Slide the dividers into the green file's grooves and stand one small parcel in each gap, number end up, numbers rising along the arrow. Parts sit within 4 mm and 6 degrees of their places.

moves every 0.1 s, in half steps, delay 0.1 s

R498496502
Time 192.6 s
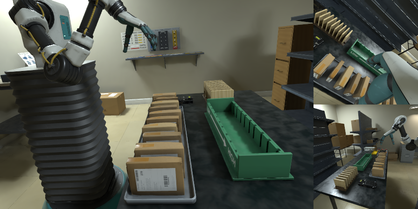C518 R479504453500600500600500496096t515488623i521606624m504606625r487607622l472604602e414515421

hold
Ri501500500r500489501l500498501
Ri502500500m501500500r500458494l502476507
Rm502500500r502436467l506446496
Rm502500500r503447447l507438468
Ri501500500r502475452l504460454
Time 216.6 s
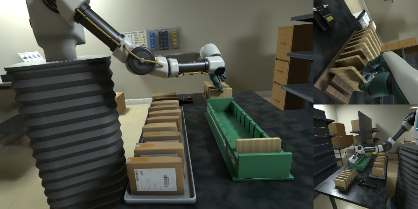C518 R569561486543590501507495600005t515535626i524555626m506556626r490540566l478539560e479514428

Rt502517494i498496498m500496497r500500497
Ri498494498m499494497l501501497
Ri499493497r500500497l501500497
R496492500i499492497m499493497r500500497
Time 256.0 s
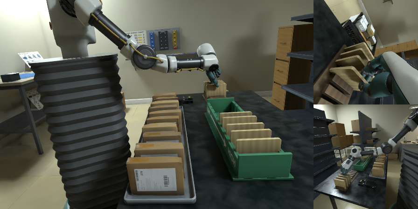C518 R571561513543590502507494600006t515535625i524556626m507555626r490540566l478539559e480514458

Rt502516494i498494498m499496497r500500497l501500497
Rt502516494i499494498m499494497
R496494502t502514495i498493497r500500497
R496480502r500500497l500500498
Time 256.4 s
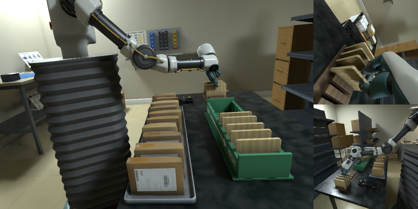C518 R571561513543590502507494600003t515538624i524556626m506556625r490540563l479539557e480514458

R498464500l500500498
R498444490r500500497l500501498
R495434478
R491432454t501513496r499500497l500501498
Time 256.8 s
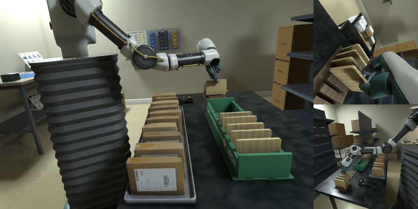C518 R571554512543590502507494600003t515538624i523556625m506556625r491540560l479540554e480514457

R486440434
R485448412
R483458401i499493498r500501498l500501498
R483466393498500500500
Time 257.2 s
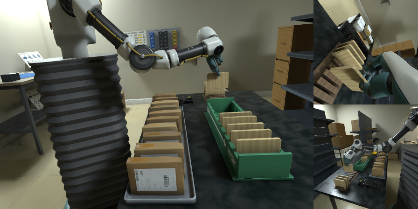C518 R569543497543590502507494600003t514538624i523556625m506556625r490540558l478541553e479514445

R481474391
R481478391m500493497r500502499
R481482391498500502500
R481484391
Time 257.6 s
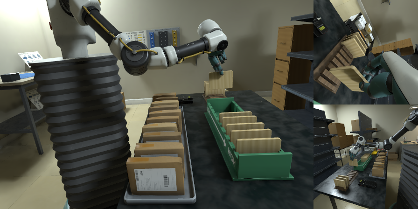C518 R566538475543590502507495600003t514538624i523556625m506556625r490542556l478542551e476511427

R481488389
R481490387498500500500
R481492387
R479496389
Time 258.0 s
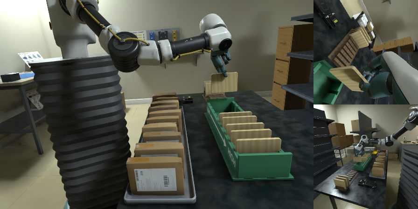C518 R563536452542591501507496600003t514538624i523556625m507556625r490543556l478542551e471504410

R479498389498500500500
R481504393
R483512397
R484524416498498500500
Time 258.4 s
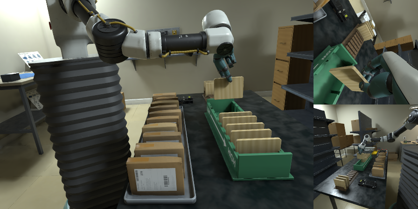C518 R559537430542591500507497600003t514538624i523556625m507556625r490543556l478542551e465495396

R488534438
R493538466
R496532488
R498518502
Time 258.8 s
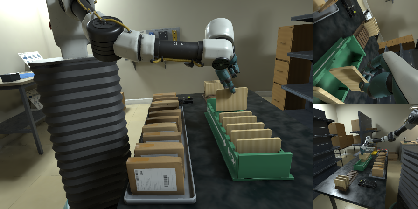C518 R558544418542591500506497600003t514538624i523556625m507556625r490543556l478542551e462493394

hold
hold
hold
R500500502500502500500
R502506502
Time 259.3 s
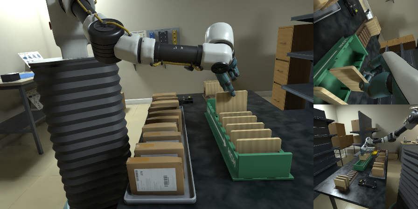C518 R558546418542591500506497600003t514538624i523556625m507556625r490543556l478542551e462495395

R500516502
R498520502
R498516502500500502500
hold
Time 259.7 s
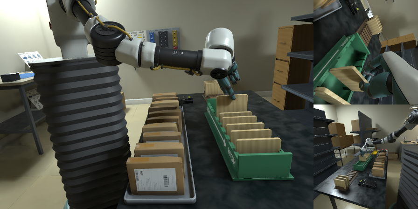C518 R558550418542591500507497600003t514538624i523556625m507556625r490543556l478542551e463497396

R498496502
hold
hold
R498508502
R498520502
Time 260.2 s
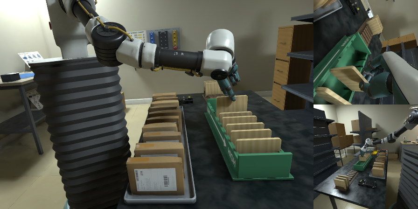C518 R558551418541591500507497600003t514538624i523556625m507556625r490543556l478542551e463497397

R498534502
R498540502
R496536502
R496524502t501510496i499495498m499495497
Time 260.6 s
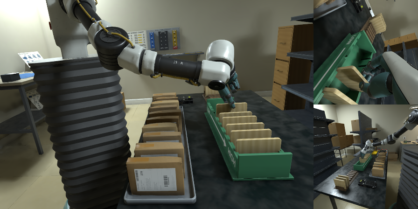C518 R558558418541591500507497600003t514538624i523556625m507556625r490543556l478542551e464500400

R498512502t500503499i500498499m500498499
Rt500499500i500501500m500501500
R498498500t500497500i500503500m500503500
R498494500t500495500i500505500m500505500
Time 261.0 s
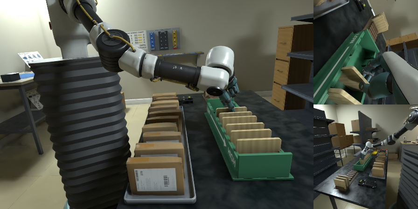C518 R558561418541591500507497600006t514536624i524557625m507557625r490543556l478542551e465502402

R498484500t500495500i500505500m500505500r500500503l500498504
R498470506r500499503l500499503
R499466522t501499500r500498507l501498506
R505468544r500499504
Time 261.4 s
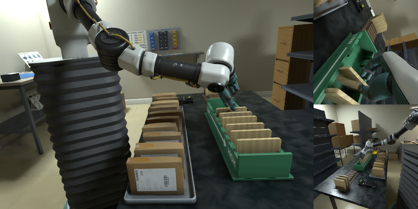C518 R558558418541591500507497600016t514531624i524562625m507562625r490542559l478540554e464501401

R510474572l500500503
R513480594r500500502l500500502
R513484608l500500502
R513486612r500500502
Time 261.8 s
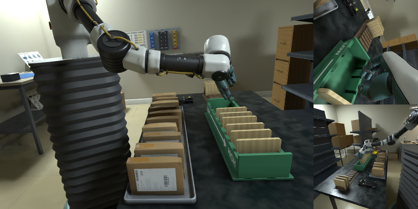C518 R560554434541591500507497600016t515531624i524562625m507562625r490541563l478539558e465503403

R515486612498500498500r500500502
R515490610
R513490610
R513492610r500499501
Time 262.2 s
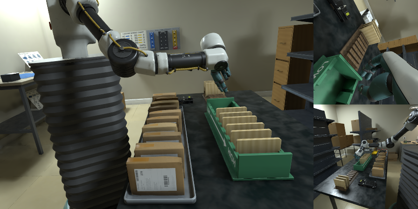C518 R563552456542591499507499600016t515531624i524562625m507562625r490541565l478539559e469509413

R513492612
R513492610500500500500
R513492610
R513494610498500500500
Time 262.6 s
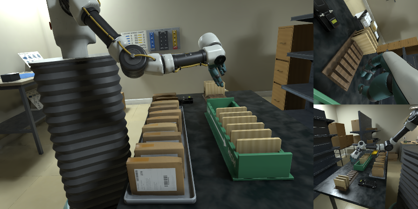C518 R566551479542591498507499600016t515531624i524562625m507562625r490540566l478539559e474514429

R513494610
R513494610
R513496610500500498500
R511498608
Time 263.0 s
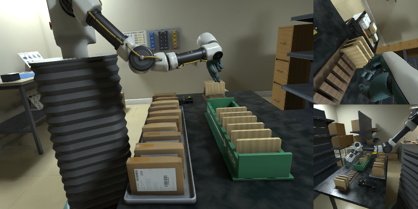C518 R569551501542591497507500600016t515531624i524562625m507562625r490540566l478539559e479515446

R509500598
R508504580
R505510552
R501514528
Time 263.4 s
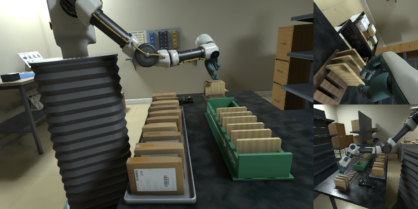C518 R571552519542591497507500600016t515531624i524562625m507563625r490540566l478539559e482512461

hold
R498502502
hold
hold
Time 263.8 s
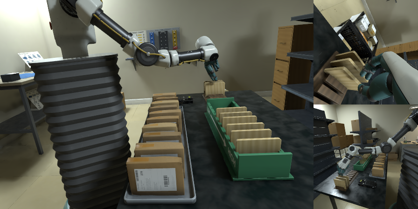C518 R571554521543590497507500600016t515531624i524562625m507563625r490540566l478539559e482511464

hold
R498510498506502500500
R496524494510502500500
R496530492
R496524494t500505500i500495500m500495500
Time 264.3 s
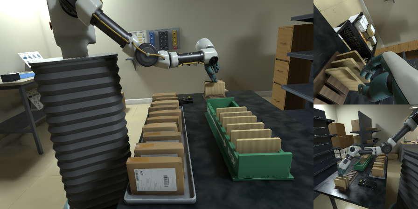C518 R571557521542591500508496600016t515531624i524562625m507563625r490540566l478539559e482512463

R498512500
R498504504i500494500m500495500
R498502504t500504500i500494500m500495500
R498502502500500500500t500502500i500494500m500495500
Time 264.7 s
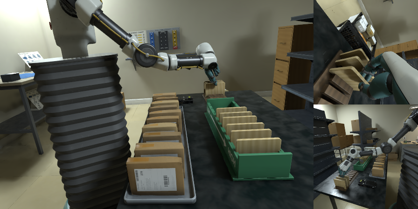C518 R571560521542591501508495600007t515536624i524558626m507558625r490540566l478539559e482512463

Ri500499500m500499500
Rt501508497i499498498m500499498r500500499
Rt501514495i499496497m499497497r500500497l501500497
R498494500t502515494i498493497m499495497
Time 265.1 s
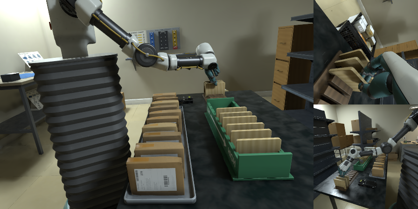C518 R571560521543590502508494600005t515536625i524555626m507556625r490540566l478539559e482512463

R496478500t501513495r500500497
R496458496t501510497r500500497l501501498
R496438486t501508498i499494498m500496499l501501498
R493432468r500500497l500500498
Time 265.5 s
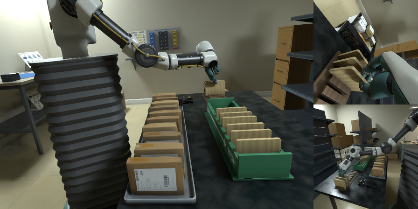C518 R571557521542591502508495600004t515537624i523556625m506556625r490540562l479540556e481512462

R489434448t501509497r500500497l500500498
R486444426t501510497m500496498l500500498
R485454410498498500500t501512496m500495498r500501498l500501498
R483462399t502513495i499493497m500494497l500501498
